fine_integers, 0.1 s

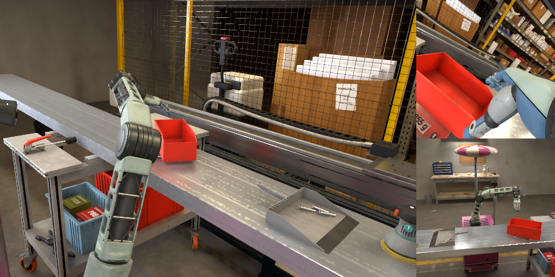R 767 329 1213, 31 5 -95, 89 -37 27, 81, tips 13 -10 103, 18 89 104, 4 89 106, -11 90 102, -23 86 87. Camera -88 -774 1583, 70 64 -32, 69 -72 6
76702,32922,121341,24564,16839,4320,8060,1268,-1019,10307,1776,8946,10399,352,8905,10565,-1055,8956,10183,-2309,8570,8693

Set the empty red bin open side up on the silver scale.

done
